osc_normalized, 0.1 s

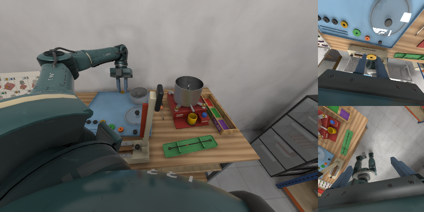R 370 -192 1387, 0 0 -100, 0 -100 0, 110. L 353 537 1072, -42 -33 -84, 62 -79 0, 27. Base. Head 39 43. Camera 94 53 1421, 57 46 -68, 63 -77 0

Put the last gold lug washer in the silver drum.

[0.000, 0.000, 0.000, 0.000, 0.000, 0.000, -1.00, 0.000, 0.000, 0.000, 0.000, 0.000, 0.000, 1.00, 0.018, 0.019, -0.022, 0.000, 0.000]
